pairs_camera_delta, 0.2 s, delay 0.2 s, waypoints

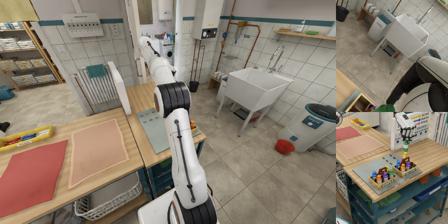R -19 -199 861, 0 77 64, 82 -36 44, 8, tips 21 45 176, 22 84 178, 9 64 90, -15 60 80, -31 60 73. Base. Camera 670, 0 -76 -65

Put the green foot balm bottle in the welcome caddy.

position x=+22 y=-25 z=+36 rotation rx=+0.5 ry=+0.4 rz=-0.1 grip=-8 thumb thumb_x=+2 thumb_y=+16 thumb_z=-5 index index_x=+3 index_y=-14 index_z=-5 middle middle_x=+0 middle_y=+0 middle_z=+0 ring ring_x=+0 ring_y=+0 ring_z=+1 little little_x=+1 little_y=-1 little_z=+0 | base forward=+0 left=+0 turn_left=+0.0
